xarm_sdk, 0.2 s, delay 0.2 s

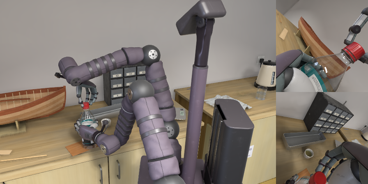R 479 -292 249, 0 0 -100, -38 -93 0, 25, tips 15 23 139, 23 62 141, 4 63 140, -12 56 136, -27 59 121. L 474 -320 140, 20 -98 -1, -98 -20 -5, 47, tips 15 -10 140, 21 -71 140, 4 -73 140, -12 -74 136, -28 -75 121. Camera 115 851 806, 8 -92 -39, -100 -9 1
right.set_servo_cartesian([478.7, -292.4, 248.8, 180.0, 0.0, -22.2])
right.set_gripper_position(185)
right.move_thumb(15.2, 22.6, 139.0)
right.move_index(22.9, 61.9, 141.0)
right.move_middle(3.9, 63.1, 140.2)
right.move_ring(-12.4, 56.4, 136.0)
right.move_little(-27.2, 58.8, 120.9)
left.set_servo_cartesian([474.1, -319.5, 140.2, -104.3, -87.1, -154.1])
left.set_gripper_position(352)
left.move_thumb(15.1, -10.0, 139.7)
left.move_index(20.5, -71.4, 140.2)
left.move_middle(4.3, -73.0, 140.0)
left.move_ring(-12.2, -73.5, 135.8)
left.move_little(-27.8, -74.6, 120.5)

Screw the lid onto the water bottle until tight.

right.set_servo_cartesian([479.2, -292.5, 247.4, 179.9, 0.0, -22.3])
right.set_gripper_position(74)
right.move_thumb(20.0, 58.8, 126.0)
right.move_index(19.7, 37.8, 130.3)
right.move_middle(4.4, 48.3, 134.3)
right.move_ring(-12.4, 56.3, 136.1)
left.set_servo_cartesian([478.0, -325.7, 140.0, -106.4, -87.1, -151.8])
left.set_gripper_position(294)
left.move_thumb(15.6, -18.0, 139.2)
left.move_index(20.5, -68.4, 139.7)
left.move_middle(4.3, -68.8, 140.0)
left.move_ring(-12.2, -65.8, 135.8)
left.move_little(-26.8, -74.6, 120.5)
